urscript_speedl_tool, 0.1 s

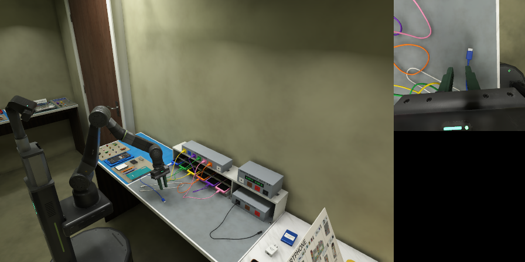R -192 939 1191, 18 97 -18, -71 1 -70, 24. Base. Camera 1013, 0 43 90, 100 -1 0

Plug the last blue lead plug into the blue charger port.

speedl(in_tool([0.057, 0.064, 0.067, -0.12, -0.01, 0.59]), a=5)
rq_move(199)
set_base([0.000, 0.000, 0.00])
